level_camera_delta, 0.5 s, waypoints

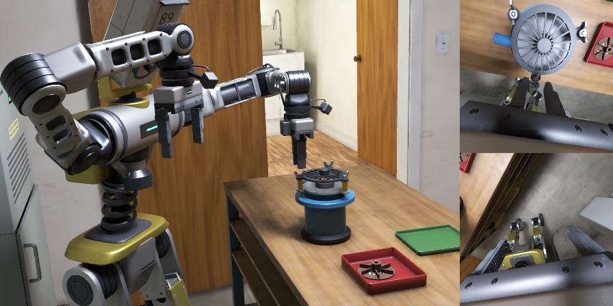R -111 273 1143, 0 100 0, -45 0 -89, 110. L 156 420 1475, 0 100 0, 18 0 -98, 30. Base. Camera 1497, -2 25 97, 100 6 0

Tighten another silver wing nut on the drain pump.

R500500500 L500527501500504500470 B500500500
